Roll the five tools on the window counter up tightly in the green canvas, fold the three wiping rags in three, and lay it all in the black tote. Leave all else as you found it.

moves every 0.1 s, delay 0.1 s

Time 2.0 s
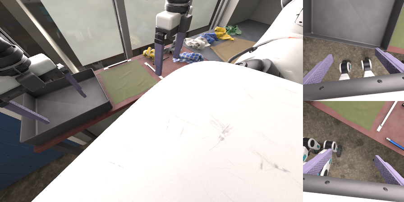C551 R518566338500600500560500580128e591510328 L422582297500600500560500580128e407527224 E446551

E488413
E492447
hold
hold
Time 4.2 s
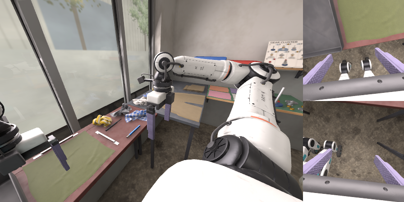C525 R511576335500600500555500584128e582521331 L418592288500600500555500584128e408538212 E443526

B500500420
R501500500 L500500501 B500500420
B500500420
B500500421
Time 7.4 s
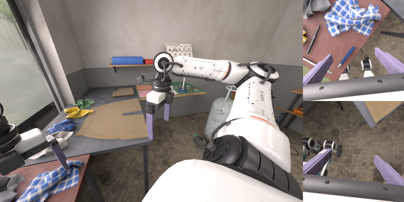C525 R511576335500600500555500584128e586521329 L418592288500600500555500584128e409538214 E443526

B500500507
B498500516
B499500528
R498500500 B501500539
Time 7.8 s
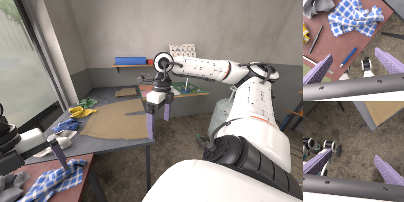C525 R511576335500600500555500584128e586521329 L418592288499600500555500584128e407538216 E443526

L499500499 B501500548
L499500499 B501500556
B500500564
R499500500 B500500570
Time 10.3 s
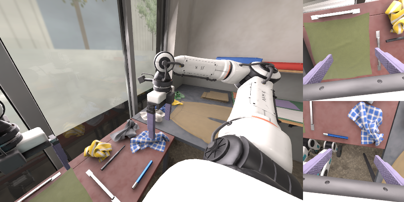C526 R513576335500600500556500583128e587520328 L419592290500600500556500583128e407538217 E444526

E606557
E620564
E616561
E594550
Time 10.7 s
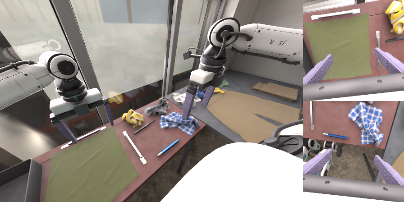C538 R554571323500600500584500555128e620515289 L450587318500600500584500555128e411532255 E466538

E560532
hold
hold
hold
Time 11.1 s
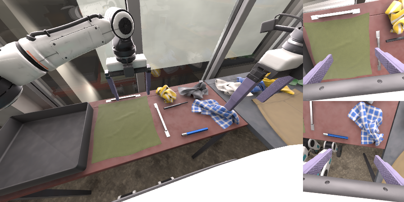C548 R582567303500600500597500525128e633511249 L482583331500600500597500525128e425529284 E485548

hold
hold
hold
L498500500500507501493
L497500500501513501486
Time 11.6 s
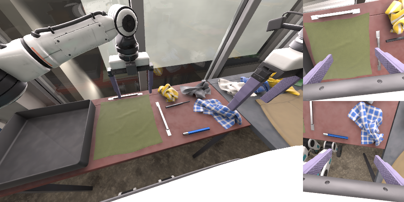C548 R583567302500600500597500524128e634511247 L483583331499600500597500522128e425528285 E486549

L496501501501515501500
L495501501501516501489
L495501502501516502500
L495501503501515502493
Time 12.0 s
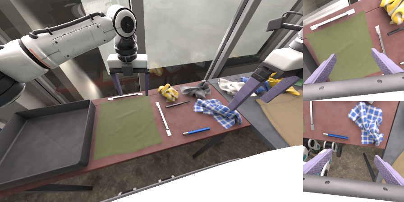C548 R583567302500600500597500524128e634511247 L481583332498600502600502499107e424529284 E486549

L494502504501515501500
L494502504501515501493
L494503505502515501500
L494503506502515501493
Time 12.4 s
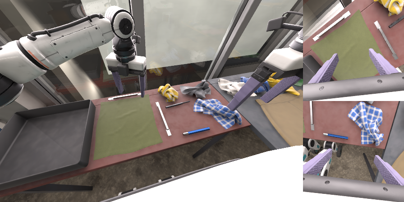C548 R583567302500600500597500524128e634511247 L479584333497600504597504476093e423529284 E486549

L494503506501515501500
L494503507501515502493
L493504508501515502500e498497499
L493504508501515501492
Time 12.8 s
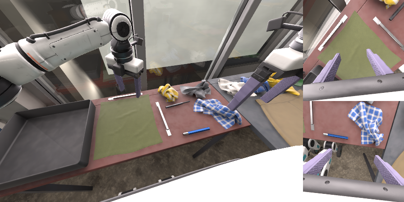C548 R583567302500600500597500524128e634511247 L476586336496600507588507454079e422530284 E486549

L492503508501516501500
L492504508501516501493
L493505509501515502500
L493505509502515502493
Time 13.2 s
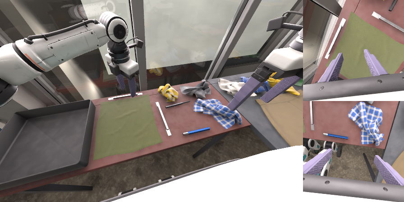C548 R583567302500600500597500524128e634511247 L472587340496599509575509434064e420530283 E486549

L493505509502515501500
L492506510501515501493
L491506511501515501500
L492506511501515501495
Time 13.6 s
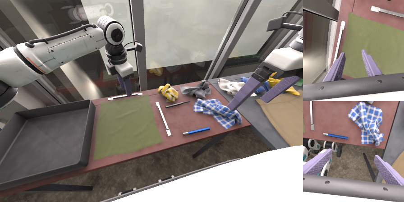C548 R583567302500600500597500524128e634511247 L469590344496599512557512419050e419531283 E486549

L491508512501514502500
L491511514500512502494
L491515517500511502500
L490517519500511501495
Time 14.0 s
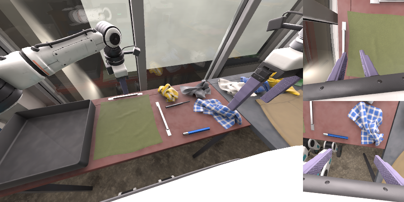C548 R583567302500600500597500524128e634511247 L465594350497599513539513409039e420533283 E486549

L489519520500511501500
L489519520500510502500
L493512513501507501500
hold
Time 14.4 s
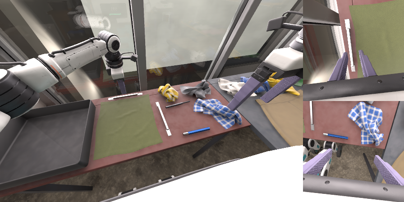C548 R583567302500600500597500524128e634511247 L461602358497599513524513404034e425537285 E486549

hold
hold
hold
hold
L499509505497500500497
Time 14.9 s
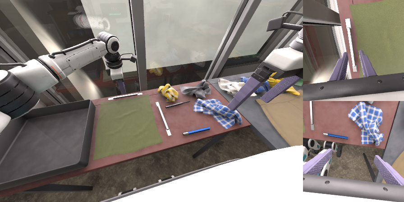C548 R583567302500600500597500524128e634511247 L461602359497599514523514404034e424537285 E486549

L498519509494501499493
L498522509493501498500
L498518506494501498500
L499516503
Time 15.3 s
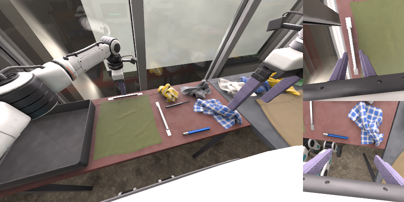C548 R583567302500600500597500524128e634511247 L460608362499600506523506403033e436540287 E486549

L500516502
L499515502
L499514500
L500510500
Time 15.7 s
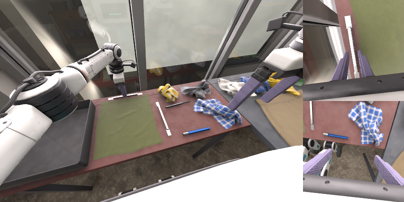C548 R583567302500600500597500524128e634511247 L460615362500600503522503403027e444543287 E486549

L500506501
L500503501
hold
hold
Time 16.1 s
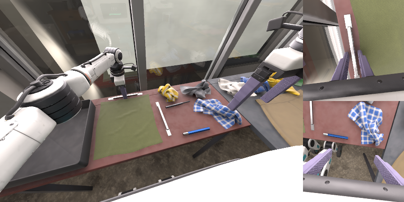C548 R583567302500600500597500524128e634511247 L460618363499600503522504403027e446544287 E486549

L500500500500500500473
hold
hold
hold
hold
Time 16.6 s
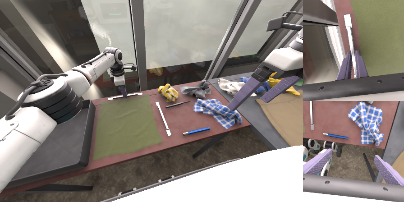C548 R583567302500600500597500524128e634511247 L460618363499600504522504403011e446544287 E486549

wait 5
L500494499
L501487497
L501485495
L502486493
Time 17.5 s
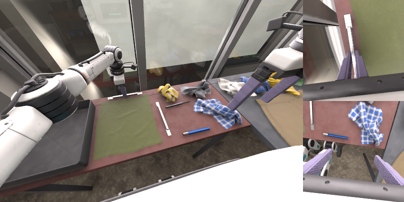C548 R583567302500600500597500524128e634511247 L460616362499600504522504403011e442543287 E486549

L503488486499499500500e473493498
L504490478e465493495
L504493471
L505495467500499499500
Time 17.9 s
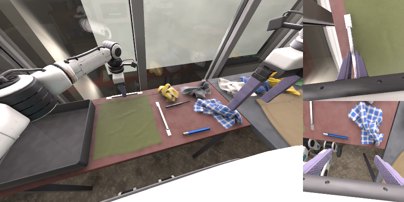C548 R583566302500600500597500524128e634511247 L461611356499600504523504403011e429541286 E486549

L506500466
L506504468499500500500
L506507473
L505509478
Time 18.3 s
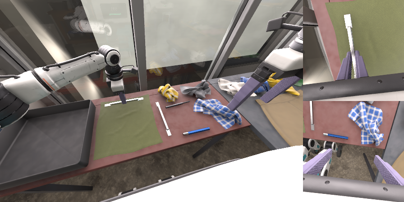C548 R583567302500600500597500524128e634512247 L463611342499600504524504403011e415542282 E486549

L503510486
L502511494e498502499
L501511498
L500510499
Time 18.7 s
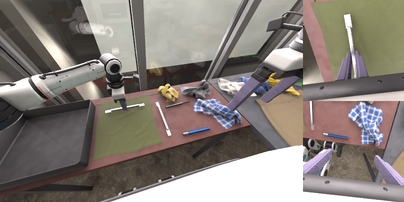C548 R583567302500600500597500524128e634511247 L465615335499600503524504403011e412544280 E486549

L500506499
L500502500
hold
hold
L500500500500500500513
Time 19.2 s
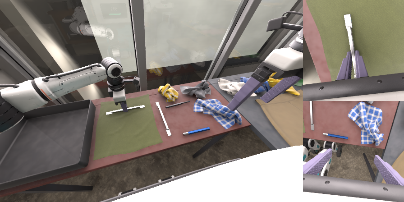C548 R583567302500600500597500524128e634511247 L465618335499600503524503403011e412545280 E486549

hold
hold
hold
L500499500
L500493500
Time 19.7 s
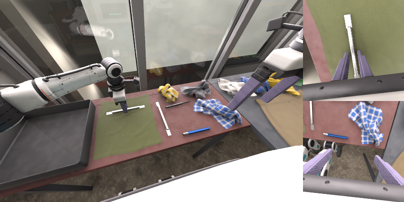C548 R583567302500600500597500524128e634511247 L465618335499600503524503403024e412545280 E486549

L499484500
L499471500
L499464499500500500503
L499476499
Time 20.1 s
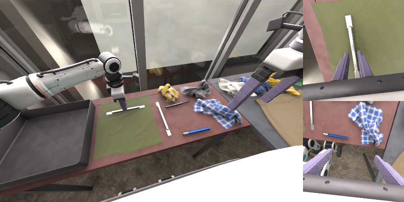C548 R583567302500600500597500524128e634511247 L464611335499600503524504403024e411542280 E486549

L500492500
hold
hold
hold
